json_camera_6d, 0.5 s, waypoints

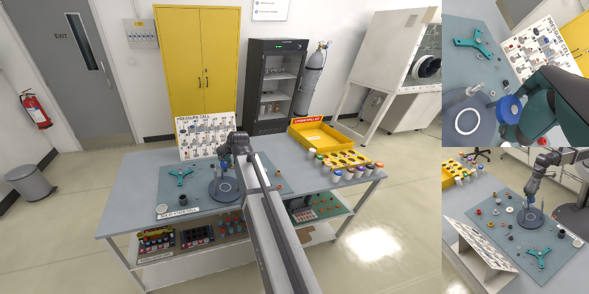R 20 78 861, 15 75 65, -58 -46 67, 25, tips 15 14 122, 15 75 123, 7 33 70, -8 29 65, -16 31 57. Base. Camera 757, 0 -82 -57
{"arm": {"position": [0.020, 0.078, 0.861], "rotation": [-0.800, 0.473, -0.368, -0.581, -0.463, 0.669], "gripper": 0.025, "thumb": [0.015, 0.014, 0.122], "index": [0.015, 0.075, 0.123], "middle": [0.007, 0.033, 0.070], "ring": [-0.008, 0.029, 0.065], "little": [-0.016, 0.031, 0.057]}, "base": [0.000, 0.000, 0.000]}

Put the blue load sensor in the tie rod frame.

{"arm": {"position": [0.020, 0.161, 0.917], "rotation": [-0.801, 0.473, -0.367, -0.580, -0.461, 0.672], "gripper": 0.010, "thumb": [0.016, 0.030, 0.119], "index": [0.017, 0.059, 0.121], "middle": [0.007, 0.032, 0.070], "ring": [-0.008, 0.029, 0.063], "little": [-0.016, 0.030, 0.058]}, "base": [0.000, 0.000, 0.000]}
